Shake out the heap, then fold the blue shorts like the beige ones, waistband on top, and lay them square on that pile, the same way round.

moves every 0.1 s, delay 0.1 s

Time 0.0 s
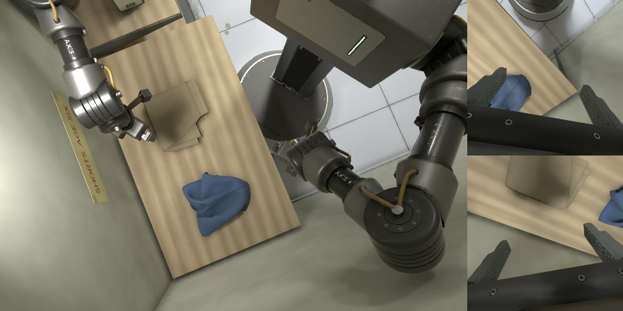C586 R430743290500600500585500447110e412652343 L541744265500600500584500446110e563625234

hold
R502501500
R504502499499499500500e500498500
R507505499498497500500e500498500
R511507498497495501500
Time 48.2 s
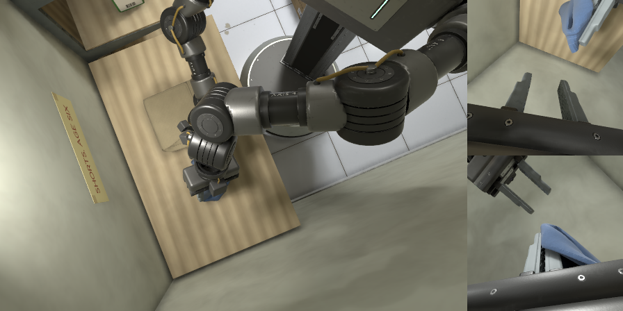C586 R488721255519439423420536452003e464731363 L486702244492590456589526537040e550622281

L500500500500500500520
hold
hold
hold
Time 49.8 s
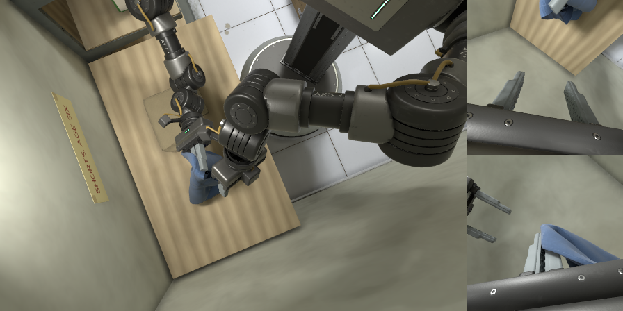C586 R479717258525465410431559458003e441715374 L502694251493591460571533563060e565610273

R489492505515494496500 L515494506503489505500e513487499
R489492504515494496500 L512496505503489504500
R490492504515494496500 L508498504503490505500
R501500501500500499500 L495501501499503499500
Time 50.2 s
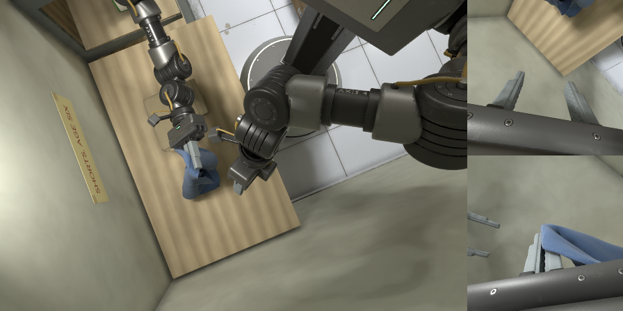C586 R477715259528475407435566463003e435708377 L508692252492592463557535575060e570606271

R501500501
hold
hold
L501499500
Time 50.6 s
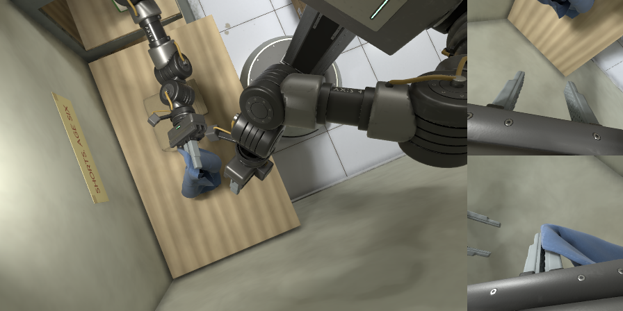C586 R477715259528475407435567463003e435708377 L506693252493592461562534570060e568607273

hold
hold
hold
hold
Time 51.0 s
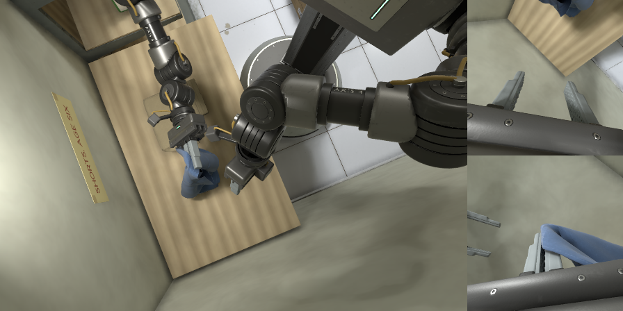C586 R477715259528475407435566463003e435708377 L506693252493592461562535570060e568607273

hold
hold
hold
hold
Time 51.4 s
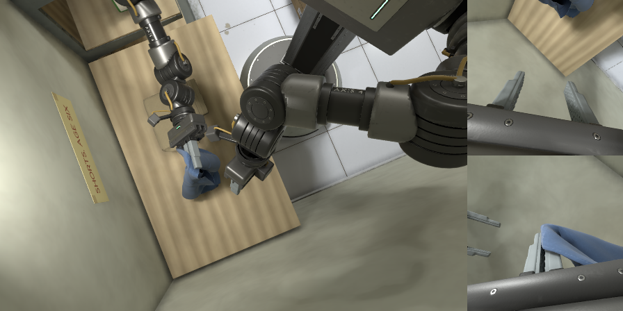C586 R477715259528475407435566463003e435708377 L506693252493592461562535570060e568607273

hold
hold
hold
hold
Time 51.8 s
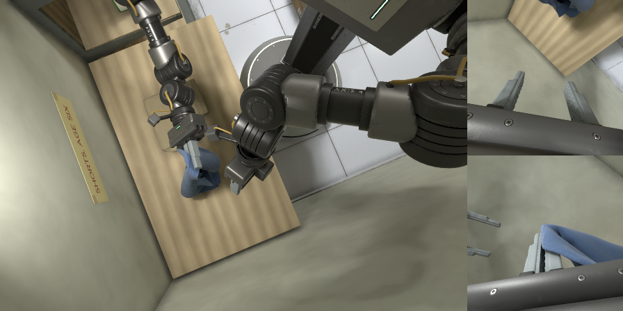C586 R477715259528475407435566463003e435708377 L506693252493592461562535570060e568607273

hold
hold
hold
hold
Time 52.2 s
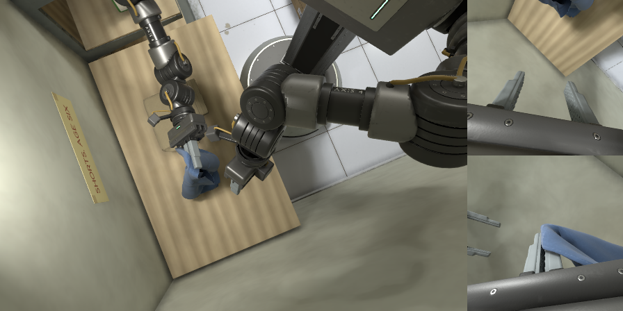C586 R477715259528475407435566463003e435708377 L506693252493592461562535570060e568607273

hold
hold
hold
hold
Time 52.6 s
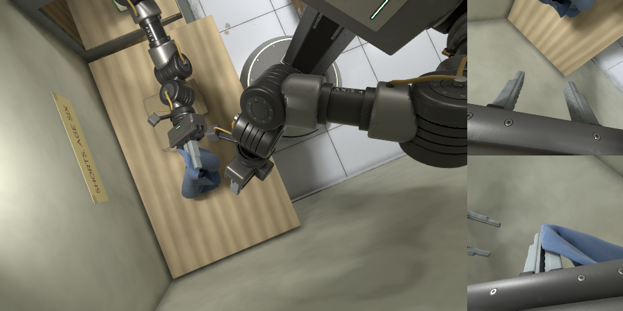C586 R477715259528475407435566463003e435708377 L506693252493592461562535570060e568607273

hold
hold
hold
hold
hold
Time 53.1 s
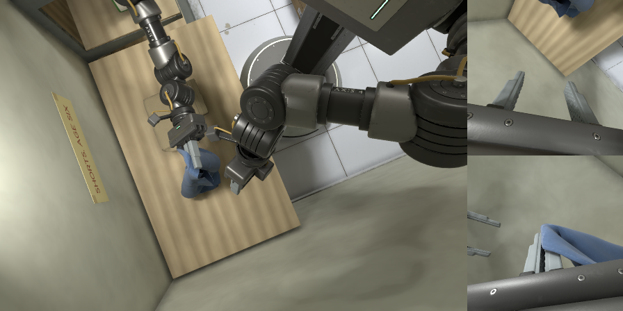C586 R477715259528475407435566463003e435708377 L506693252493592461562535570060e568607273

hold
hold
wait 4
L500500501
L500501502501499501500
